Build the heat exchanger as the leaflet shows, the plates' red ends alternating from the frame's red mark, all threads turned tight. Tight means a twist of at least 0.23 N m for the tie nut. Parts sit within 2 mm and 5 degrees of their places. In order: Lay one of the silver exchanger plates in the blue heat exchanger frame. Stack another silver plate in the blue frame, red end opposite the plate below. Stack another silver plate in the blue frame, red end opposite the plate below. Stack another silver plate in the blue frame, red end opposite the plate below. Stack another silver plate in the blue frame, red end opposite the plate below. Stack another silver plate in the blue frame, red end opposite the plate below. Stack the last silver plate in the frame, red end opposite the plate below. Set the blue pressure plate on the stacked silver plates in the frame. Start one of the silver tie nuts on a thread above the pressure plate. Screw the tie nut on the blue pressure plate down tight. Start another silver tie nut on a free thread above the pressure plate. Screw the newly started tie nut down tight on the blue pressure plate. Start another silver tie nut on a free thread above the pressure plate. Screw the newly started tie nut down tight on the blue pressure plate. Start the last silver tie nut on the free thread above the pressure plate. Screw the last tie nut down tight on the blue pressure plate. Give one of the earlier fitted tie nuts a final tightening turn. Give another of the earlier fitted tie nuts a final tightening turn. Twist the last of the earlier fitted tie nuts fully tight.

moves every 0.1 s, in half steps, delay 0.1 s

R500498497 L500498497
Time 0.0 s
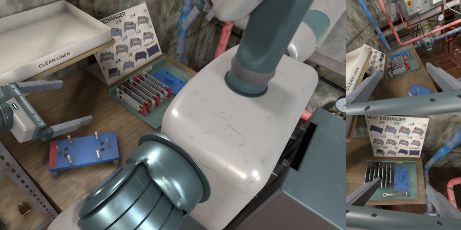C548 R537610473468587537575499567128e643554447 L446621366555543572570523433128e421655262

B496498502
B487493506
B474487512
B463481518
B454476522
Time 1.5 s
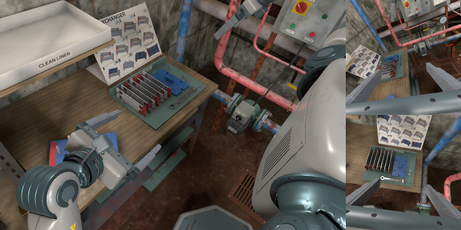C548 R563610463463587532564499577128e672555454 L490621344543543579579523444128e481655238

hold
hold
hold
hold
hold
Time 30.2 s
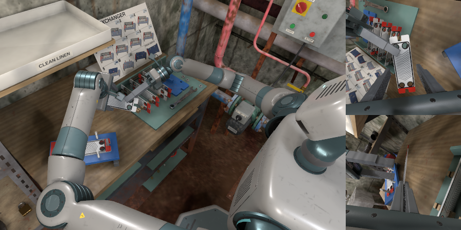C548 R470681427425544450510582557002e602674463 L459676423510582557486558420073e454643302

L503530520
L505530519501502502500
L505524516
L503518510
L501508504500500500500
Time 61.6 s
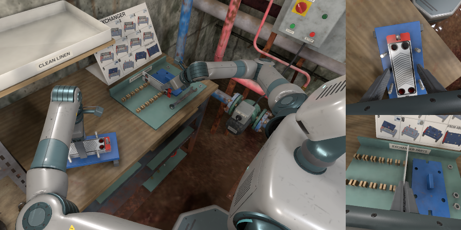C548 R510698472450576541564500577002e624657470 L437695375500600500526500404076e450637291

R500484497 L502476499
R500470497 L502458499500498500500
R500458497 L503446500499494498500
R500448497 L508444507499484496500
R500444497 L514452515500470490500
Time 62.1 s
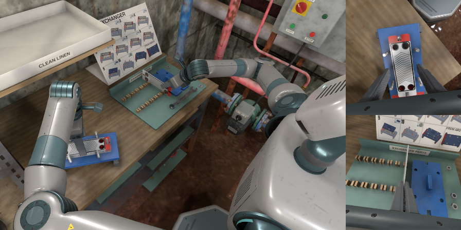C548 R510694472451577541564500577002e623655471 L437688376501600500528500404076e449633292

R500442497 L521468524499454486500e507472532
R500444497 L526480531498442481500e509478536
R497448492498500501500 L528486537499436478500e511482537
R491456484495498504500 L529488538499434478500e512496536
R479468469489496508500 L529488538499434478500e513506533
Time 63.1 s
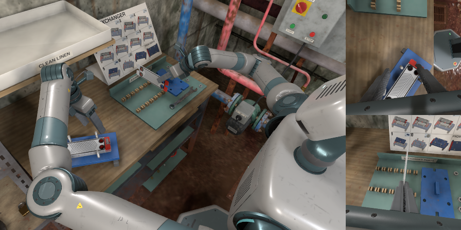C548 R503680462442577527560518578002e618656471 L447680391526596509588480458076e453631304

R453500432470492520500 L526488541499432478500
R453500432470492520500 L524488542499434478500
R453498432470492520500 L526488543499434478500
R455498431470490520500 L526488543500432477500
R455496431470490520500 L524488542500432477500
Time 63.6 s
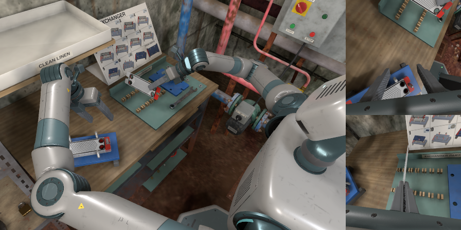C548 R493681448430571506551543575002e616662469 L452678400533592523594465503076e453634304

R455498431472492519500 L524486542500432477500
R453498432472492519500 L523486543497432477500
R453498432470492520500e479552476 L522488541497432477500
R455496434470490520500e479554473 L520488543497432477500
R457496434470492520500 L522488541500434477500
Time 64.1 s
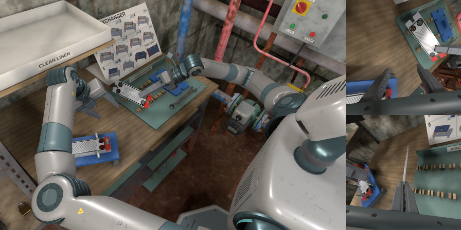C548 R483681434421560487539564566002e612671465 L457676410533587538574452547076e453637303

R459496436472492519500 L520488540500436477500
R461496439473492518500 L518490537500438480500
R467494450479494516500 L515492529499450483500
R476496463484496512500 L511492522499464488500
L507494512500478493500
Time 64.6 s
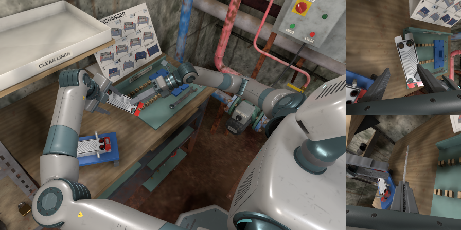C548 R475681422416546473526580554002e609680460 L460675418526583550540444572076e453639302

hold
R499498496
hold
hold
hold
L502504499500502500497
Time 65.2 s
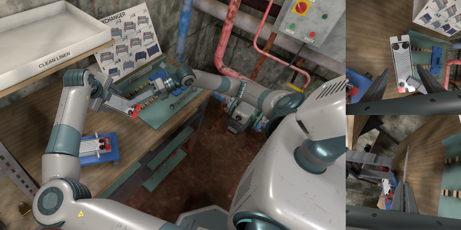C548 R474681421415544471525582552002e608681460 L461674419524582552534443575076e453639302

L504510502
L509518508
L511526514
L512530519503500500500
L512530519
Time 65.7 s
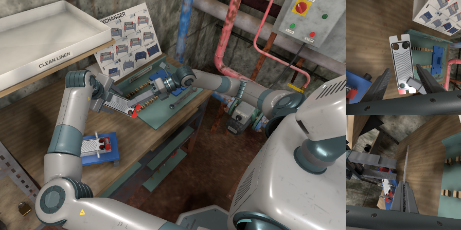C548 R474681421415544471525582552002e608681460 L462678421524582551535443575073e455641304

L511524514
L509516508500502500500
L505508504
L501502502500500500482
hold
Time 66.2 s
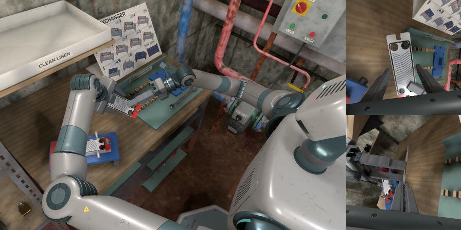C548 R474681421415544471525582552002e608681460 L463682424525582552535443574072e456643306

hold
L500498497
R502496496500500500518 L500498497501500502494
hold
hold
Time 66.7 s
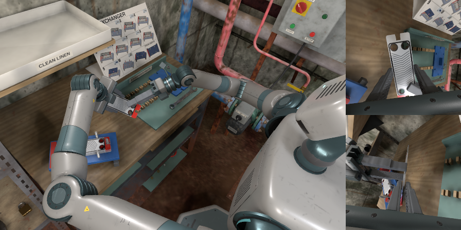C548 R474681421415544471525582552020e608680460 L463682424525582552535442574059e456643306

L500498497500500500500
R503498498
R507496500 L496500495
R514490502 L492500493
R526484508 L485500487500508503500
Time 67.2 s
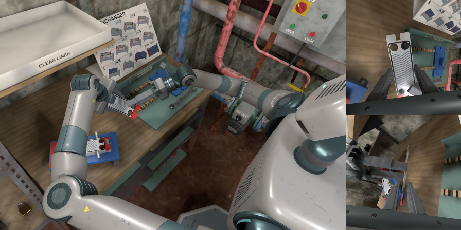C548 R475680421415544471525582552020e609680460 L463683424525582552535443574059e456643306

R538480511500500500525 L481498479502518506500
R546478518502500499500 L480492470501534512500
R547480525505500496500 L481486462502546516500
R545486536511502494500 L483478458502558519500
R544496547516504491500 L483476455501564522500
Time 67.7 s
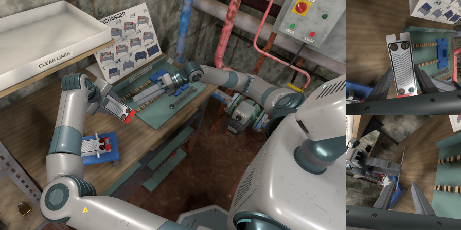C548 R483677426416546472526580554045e618673464 L459682418530584546557446562059e455641305

R542504556520506487500e532460519 L484474452501566522500
R541506564523506485500e526460518 L484474452503568523500
R540508565525508483500 L484478449503568523500
R539508568525508483500 L481482449503568523500
R539508568525508483500 L480490447501568522500
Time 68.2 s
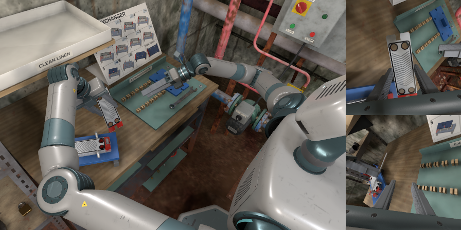C548 R492679440420559486538566565045e625664468 L454677408534589530589459521059e455634307

R539510568525506483500 L479498446501568522500
R539510568526506485500 L479502446501568522500
R541508570526508485500 L477504447503568523500
R542508568525508483500 L476504445503568523500
R542506568523508485500 L476504445503568523500
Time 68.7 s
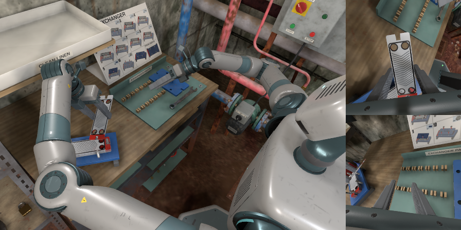C548 R500681454427568500546550573045e630656470 L450678398531594516594472480059e454630307

R542506568523508485500 L474506447501568524500
R539506568525508483500 L474506447500566523500
R541508570525508483500 L473504448501566522500
R541506570525508483500 L473504448501568522500
R542506568526508485500 L473504448503568523500
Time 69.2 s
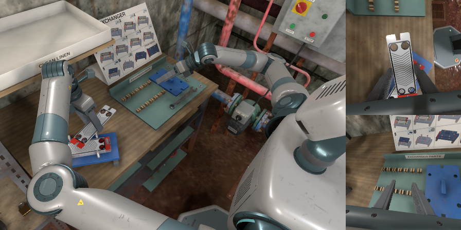C548 R508683469435574516555532577045e634649471 L444680388520598505576487437059e452628303

R542504568526508485500 L473504448503568523500
R541506567525506483500 L474504449501566522500
R542504568525506483500 L474504452501564522500
R541504567523508485500 L477510460502558519500
R539504561522508486500 L482514466501548514500
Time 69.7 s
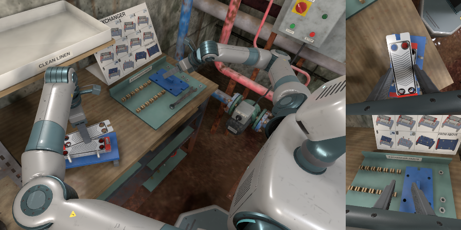C548 R516684484445577532561511578045e637645471 L439681378505600500540499408059e450626294

R532502549519506488500 L487516477500530510500
R522500536514504492500 L493516485499516506500
R513498520509502496500
hold
hold
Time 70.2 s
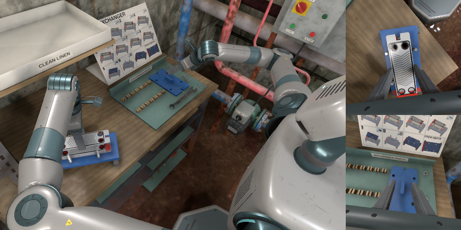C548 R521685491450576541564500577045e638644471 L437684375500600500527500404059e449627292

hold
hold
R499506498 L500500497501502502500
R498514501 L500504497
R495530504 L500512497
R492540506 L500518497
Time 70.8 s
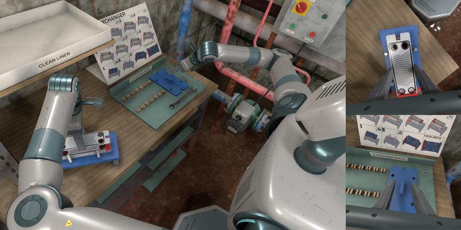C548 R520687492450576541564500577045e638645471 L437685375500600500526500403059e449628291

R489550506 L500524497
R490552507 L499528496
R490550507 L499530496
R490546507 L500530497
R492538503 L502524499
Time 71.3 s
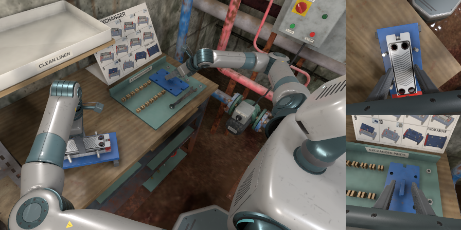C548 R518698494450576541564500577045e637650470 L437691375499600500526500403059e449631291

R495526504 L502518499
R497514500
hold
hold
hold
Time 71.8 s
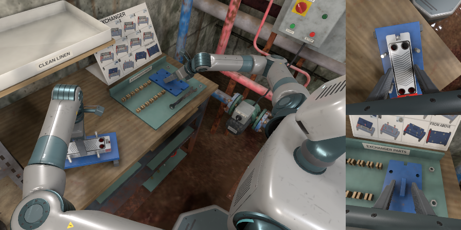C548 R517702494450576541564500577045e636651470 L437694375499600500526500403059e449633291

R500498497500500500460 L500498497500500500517
R500496497500500500460
R502496499500500500470
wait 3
R502494499 L500496497
R500484497 L500488497
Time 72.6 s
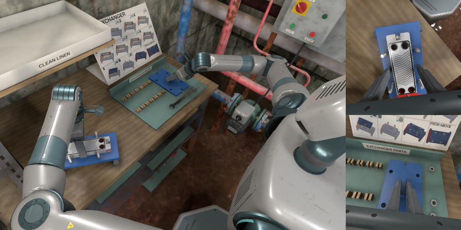C548 R517702494450576541564500577014e636651470 L437694375500600500526500403076e449633291

R500470497 L502476496
R500446497 L504458495502498499500
R498418494 L507444490504494499500
R486398478504496502500e478490507 L515438476509482496500
R474388452504488502500e465502507 L524442462514468495500
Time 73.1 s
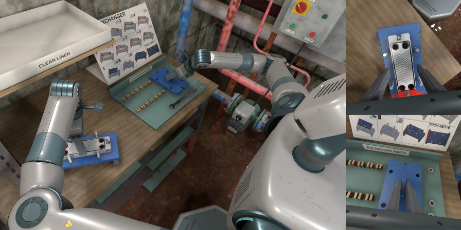C548 R517696494452578540564500577014e634649471 L437687375500600501528501404076e448629288

R451398422502480503500e445516507 L532450450518454491500
R432406401504474505500e428522507 L538458444524444489500
R417422382502470506500e409526506 L541460438527440487500
R412434371501466504500e397528503 L539462435527438487500
R410448365501466504500e388530498 L533464432527438487500
